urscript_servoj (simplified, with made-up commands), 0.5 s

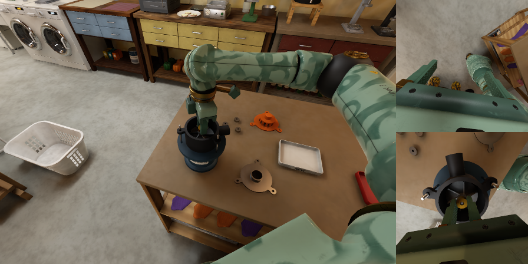R joints 87 42 -86 103 119 -109 14, 465 -190 175, 0 0 -100, -99 14 0, 23. L joints 131 71 -106 104 154 -132 81, 404 401 358, 0 0 -100, 0 -100 0, 110. Torso joints 389. Base. Head -23 48. Camera 122 -31 574, 61 -26 -74, -39 -92 0
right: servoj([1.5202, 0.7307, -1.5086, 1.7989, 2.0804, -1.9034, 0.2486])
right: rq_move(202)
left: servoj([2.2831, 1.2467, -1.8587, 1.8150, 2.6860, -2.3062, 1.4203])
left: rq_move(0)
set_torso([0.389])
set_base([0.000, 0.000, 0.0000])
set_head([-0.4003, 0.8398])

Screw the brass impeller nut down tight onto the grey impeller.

right: servoj([1.6679, 0.7205, -1.7016, 1.7951, 2.0939, -1.7464, 1.3939])
right: rq_move(227)
left: servoj([2.2822, 1.2479, -1.8584, 1.8141, 2.6854, -2.3060, 1.4184])
set_base([0.000, 0.000, 0.0002])
